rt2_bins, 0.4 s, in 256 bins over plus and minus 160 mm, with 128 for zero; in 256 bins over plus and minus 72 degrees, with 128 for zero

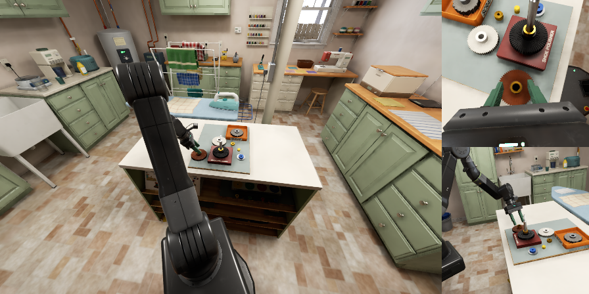R 565 -126 71, -4 -50 -87, -100 8 0, 52. Camera -90 -29 669, 70 -26 -67, -35 -94 0

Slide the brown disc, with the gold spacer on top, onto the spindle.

0 128 127 109 128 128 128 135
